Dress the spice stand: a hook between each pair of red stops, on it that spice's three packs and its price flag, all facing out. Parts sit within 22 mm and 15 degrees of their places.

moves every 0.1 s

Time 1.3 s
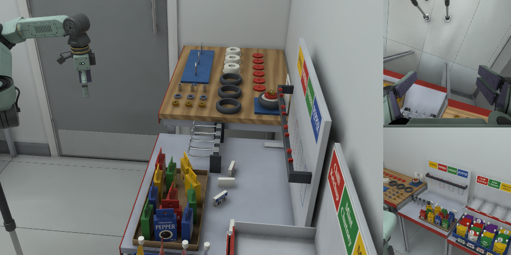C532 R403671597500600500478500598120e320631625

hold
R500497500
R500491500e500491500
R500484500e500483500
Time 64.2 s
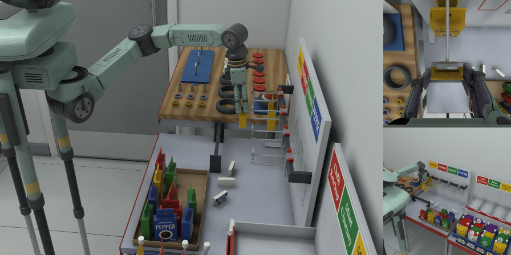C532 R545672570516599497487499401063e457630614

hold
R500500500
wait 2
R506499499
R511499499501500501500
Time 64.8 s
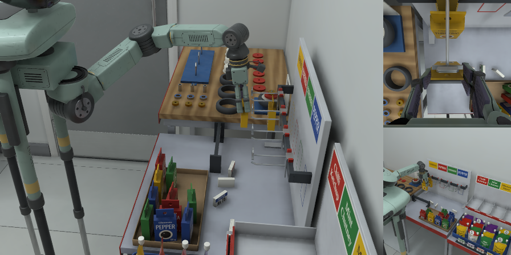C532 R547672570516599497486499401063e458630613

R514500498
R513501498
R513502498
R514504499
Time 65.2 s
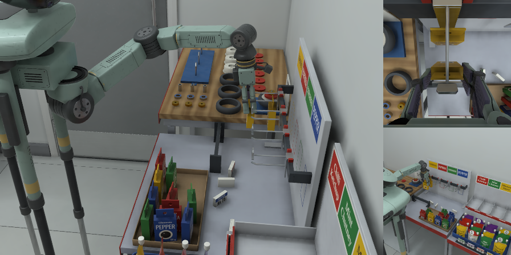C532 R552673569515599498486500401063e463630609

R516504498
R516502498
R517500497
R516499498
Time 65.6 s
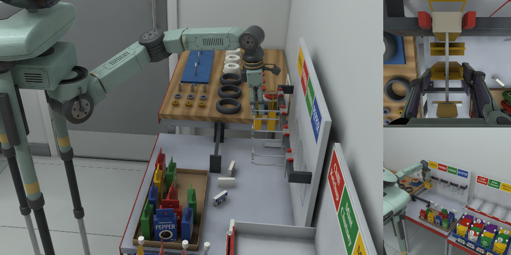C532 R559674568515599498486500401063e467632604

R511500499
R505501500
R501501500
hold
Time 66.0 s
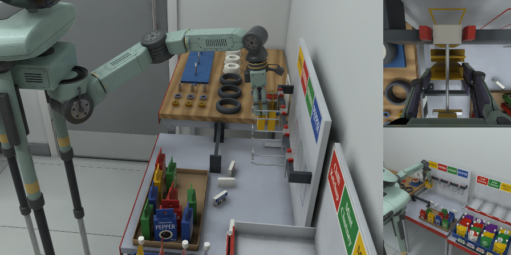C532 R561674568516599498486500401063e469632602

hold
R500500500
R500500500500500500511
hold
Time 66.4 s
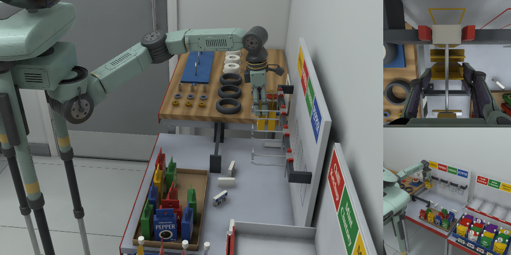C532 R561674568516599498486500401067e469632602

hold
hold
hold
hold
R489500502
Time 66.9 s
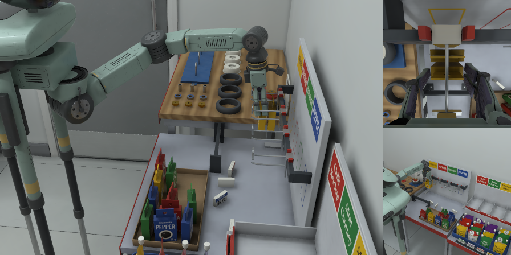C532 R561674568516599498486500401074e469632602

R477500503
R464500505
R456500504
R452502497500500501500
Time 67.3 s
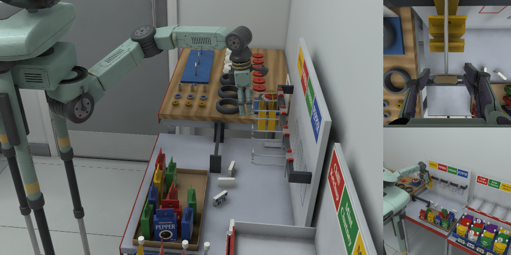C532 R546674569516599499487501401074e460630612

R452503488500500502500
R455506476500500503500
R458508468500500504500
R459509464500500505500
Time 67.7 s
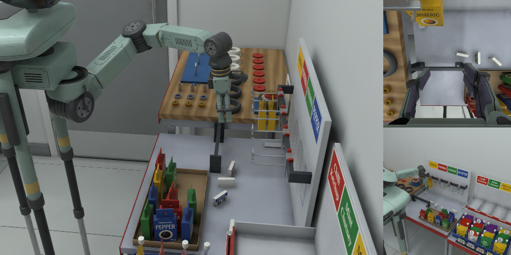C532 R528677559513599499487501401074e451628618

R459509464500500505500
R459508464500500504500e504507500
R459508464500501504500e509515500
R459509463499501504500e511512497
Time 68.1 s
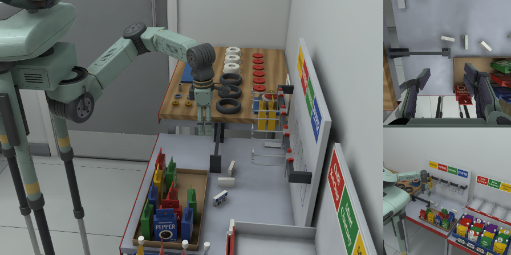C532 R513680547509600500486501401074e452630618

R460509464500500505500
R459508463500500504500
R460508465500500504500
R461509466500500504500
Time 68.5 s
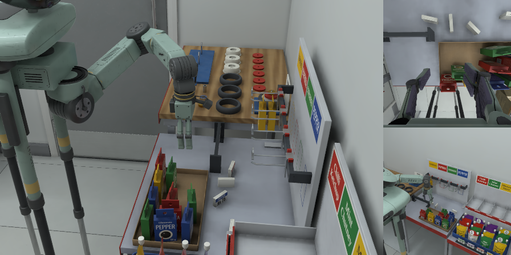C532 R494684531503600500486501401074e456628614

R464510468500500504500e518504487
R473515476e520518490
R483518485499501502500e516521494
R492515493
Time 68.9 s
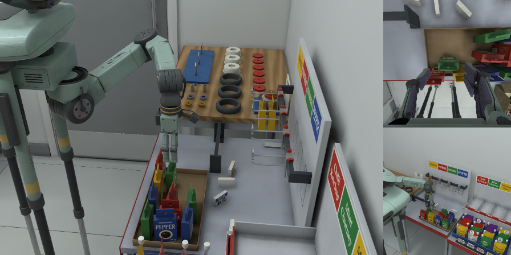C532 R484690522500600500485500401074e463633610

R498507497
hold
hold
hold
hold
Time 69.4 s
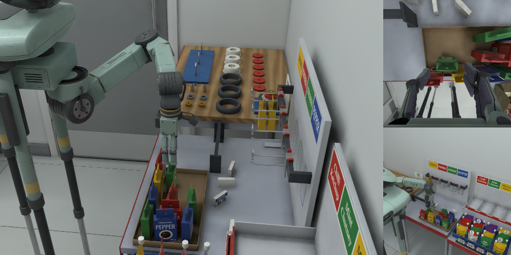C532 R484691521500600500485500401074e463634610

R500509500
R500519500
R500528499
R501530499
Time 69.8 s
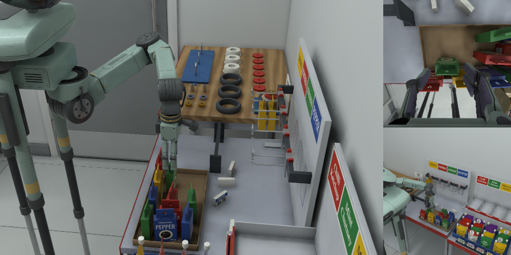C532 R484698521500600500485500401074e464636610

R500528500
R500522500
R500513500
hold
